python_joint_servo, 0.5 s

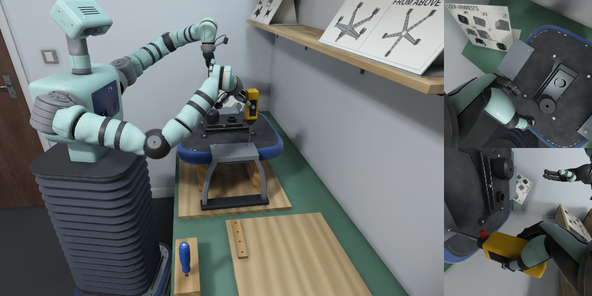R joints 74 13 -20 74 81 -84 -48, 620 59 417, 73 18 -66, -23 97 0, 37, tips 14 14 107, 18 63 107, 4 64 107. L joints 96 84 -67 102 -109 124 -85, 441 270 452, 6 -67 -74, 7 -73 68, 52, tips 12 -7 104, 18 -72 105, 3 -71 105. Torso joints 299. Base. Camera 615 -918 767, -9 87 -48, 99 11 0
right.servo_j([1.287, 0.232, -0.354, 1.291, 1.417, -1.467, -0.833])
right.gripper.move(0.037)
right.move_thumb(0.014, 0.014, 0.107)
right.move_index(0.018, 0.063, 0.107)
right.move_middle(0.004, 0.064, 0.107)
left.servo_j([1.684, 1.469, -1.164, 1.782, -1.896, 2.158, -1.476])
left.gripper.move(0.052)
left.move_thumb(0.012, -0.007, 0.104)
left.move_index(0.018, -0.072, 0.105)
left.move_middle(0.003, -0.071, 0.105)
torso.move(0.299)
base.move(0.000, 0.000, 0.000)

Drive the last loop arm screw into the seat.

right.servo_j([1.311, 0.234, -0.315, 1.199, 1.585, -1.507, -1.026])
right.gripper.move(0.022)
right.move_thumb(0.010, 0.039, 0.102)
right.move_index(0.017, 0.050, 0.103)
right.move_middle(0.003, 0.055, 0.105)
left.servo_j([1.683, 1.474, -1.162, 1.786, -1.894, 2.157, -1.475])
